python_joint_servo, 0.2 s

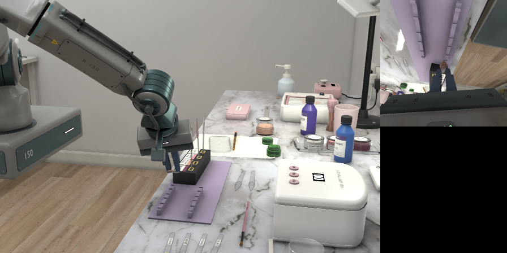R joints 61 60 58 108 -26 44 78, 522 -51 71, 1 52 -85, -97 -22 -14, 8. Torso joints 482. Base. Camera 783 -958 440, -23 93 -28, 97 23 -1
arm.servo_j([1.073, 1.047, 1.017, 1.888, -0.448, 0.771, 1.361])
arm.gripper.move(0.008)
torso.move(0.482)
base.move(0.000, 0.000, 0.000)

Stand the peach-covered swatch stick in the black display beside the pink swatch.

arm.servo_j([1.059, 0.893, 1.039, 2.051, -0.585, 0.630, 1.345])
arm.gripper.move(0.000)
